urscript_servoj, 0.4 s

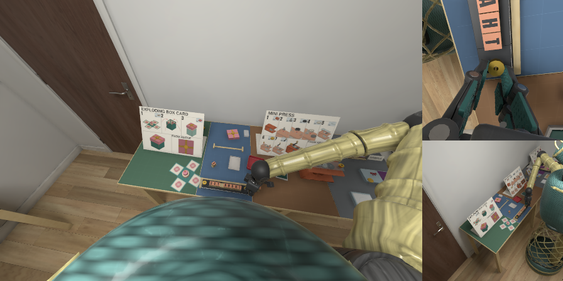R joints 95 52 43 140 -124 -61 37, 400 -206 51, 0 0 -100, 85 -53 0, 22. Torso joints 781. Base. Camera 126 0 823, 62 1 -78, 2 -100 0
servoj([1.6589, 0.9110, 0.7456, 2.4459, -2.1655, -1.0730, 0.6514])
rq_move(206)
set_torso([0.781])
set_base([0.000, 0.000, 0.0000])

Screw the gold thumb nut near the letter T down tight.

servoj([1.6182, 0.9315, 0.7935, 2.4569, -2.1715, -1.1036, 0.9247])
rq_move(172)
set_torso([0.778])
set_base([0.000, 0.000, -0.0005])
